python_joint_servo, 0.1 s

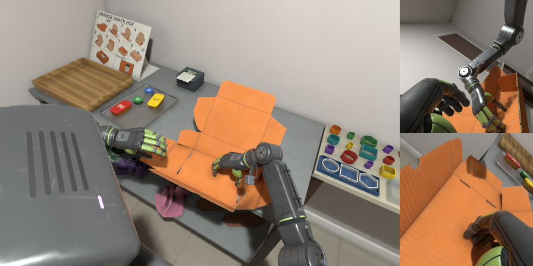R joints 57 25 -53 80 85 -79 -50, 504 -58 857, 0 1 -100, -2 100 1, 72, tips 15 3 125, 21 90 125, 4 90 125, -12 91 121, -27 91 109. L joints 20 83 -37 126 165 -26 -112, 381 163 977, 45 -58 -68, -6 74 -67, 63, tips 15 -8 124, 21 -86 125, 4 -86 125, -12 -86 121, -28 -88 109. Torso joints 380. Base. Camera 24 -178 1564, 63 32 -70, 50 -86 6
right.servo_j([1.003, 0.436, -0.917, 1.390, 1.480, -1.383, -0.866])
right.gripper.move(0.072)
right.move_thumb(0.015, 0.003, 0.125)
right.move_index(0.021, 0.090, 0.125)
right.move_middle(0.004, 0.090, 0.125)
right.move_ring(-0.012, 0.091, 0.121)
right.move_little(-0.027, 0.091, 0.109)
left.servo_j([0.355, 1.442, -0.648, 2.199, 2.884, -0.446, -1.957])
left.gripper.move(0.063)
left.move_thumb(0.015, -0.008, 0.124)
left.move_index(0.021, -0.086, 0.125)
left.move_middle(0.004, -0.086, 0.125)
left.move_ring(-0.012, -0.086, 0.121)
left.move_little(-0.028, -0.088, 0.109)
torso.move(0.380)
base.move(0.000, 0.000, 0.000)

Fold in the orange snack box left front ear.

right.servo_j([0.979, 0.432, -0.925, 1.366, 1.478, -1.368, -0.892])
right.move_thumb(0.013, 0.008, 0.124)
right.move_middle(0.003, 0.099, 0.127)
right.move_little(-0.028, 0.093, 0.108)
left.servo_j([-0.004, 1.436, -0.309, 2.248, 2.873, -0.417, -1.938])
left.move_ring(-0.012, -0.087, 0.121)
